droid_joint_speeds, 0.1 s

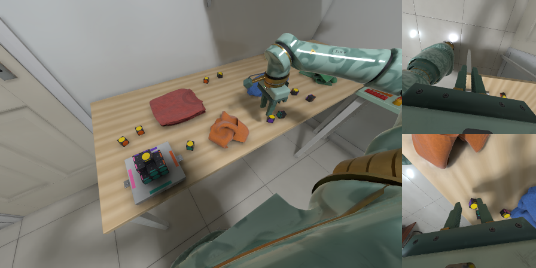R joints 121 85 -107 116 -136 117 -81, 426 -466 92, -5 -18 -98, 96 -30 1, 36. L joints 90 75 -52 136 158 -140 22, 373 311 183, -1 0 -100, 100 -8 -1, 12. Torso joints 186. Base. Head -30 52. Camera 203 -37 450, 53 -31 -79, -50 -87 0

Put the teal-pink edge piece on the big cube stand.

[-0.13, 0.31, 0.08, -0.57, -0.12, -0.13, -0.64, 0.67, 0.01, 0.00, 0.00, 0.00, 0.00, 0.00, 0.01, 0.89, 0.000, 0.000, 0.000, 0.00, 0.00, 0.00]
